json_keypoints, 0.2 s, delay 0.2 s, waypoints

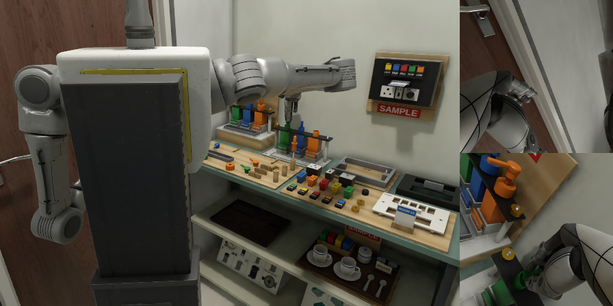R 729 -526 180, -1 -1 -100, 98 -21 -1, 6, tips 17 40 134, 25 61 135, 7 62 135, -11 43 72. L 204 317 441, -28 33 90, 0 -94 35, 104, tips 9 10 133, 25 -112 135, 6 -113 135, -11 -113 131. Base. Camera -701 -161 612, 92 -5 -39, -6 -100 0
{"right": {"points": [730.4, -524.2, 300.1, 716.5, -522.9, 180.2, 741.7, -528.4, 180.0], "thumb": [16.7, 39.6, 134.4], "index": [25.3, 61.3, 135.4], "middle": [6.7, 61.9, 135.4], "ring": [-10.7, 43.2, 71.8]}, "left": {"points": [238.3, 277.3, 333.1, 204.4, 259.4, 462.5, 204.0, 375.3, 419.4], "thumb": [8.8, 10.0, 133.1], "index": [24.9, -112.4, 134.9], "middle": [6.5, -112.6, 135.3], "ring": [-11.4, -113.2, 131.3]}, "base": [0.0, 0.0, 0.000]}

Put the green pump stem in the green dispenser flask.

{"right": {"points": [730.0, -524.0, 289.5, 716.9, -522.9, 169.6, 740.6, -528.1, 169.4], "thumb": [16.7, 41.1, 134.0], "index": [25.1, 61.6, 135.3], "middle": [7.7, 60.9, 134.4], "ring": [-10.7, 43.3, 72.1]}, "left": {"points": [239.1, 277.2, 333.2, 205.2, 259.3, 462.7, 204.8, 375.2, 419.5]}, "base": [0.3, -0.3, 0.000]}
